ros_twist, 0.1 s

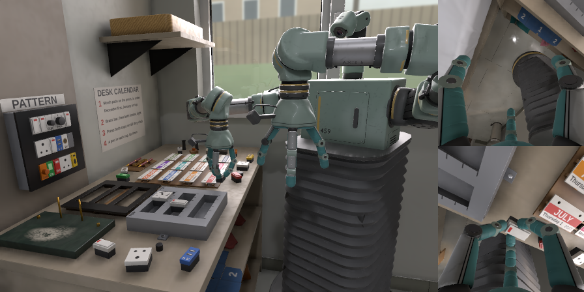R 385 -270 80, 1 0 -100, -88 -47 -1, 21, tips 0 -17 146, 18 10 146, -16 9 147. L 489 56 198, 0 0 -100, 0 -100 0, 142, tips 0 82 147, 71 -41 147, -71 -41 147. Base. Camera 1016 361 398, -68 -69 -24, -70 71 -3

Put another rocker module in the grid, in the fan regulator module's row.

right_twist: {linear: {x: 0.294, y: -0.042, z: 0.013}, angular: {x: -0.01, y: 0.06, z: -1.82}}
right_gripper: {position: 0.007}
right_thumb: {thumb_x: 0.000, thumb_y: 0.000, thumb_z: 0.000}
right_index: {index_x: 0.000, index_y: 0.000, index_z: 0.000}
right_middle: {middle_x: 0.000, middle_y: 0.000, middle_z: 0.000}
left_twist: {linear: {x: 0.000, y: 0.000, z: 0.000}, angular: {x: 0.00, y: 0.00, z: 0.00}}
left_gripper: {position: 0.142}
left_thumb: {thumb_x: 0.000, thumb_y: 0.000, thumb_z: 0.000}
left_index: {index_x: 0.000, index_y: 0.000, index_z: 0.000}
left_middle: {middle_x: 0.000, middle_y: 0.000, middle_z: 0.000}
cmd_vel: {linear: {x: 0.000, y: 0.000}, angular: {z: 0.00}}
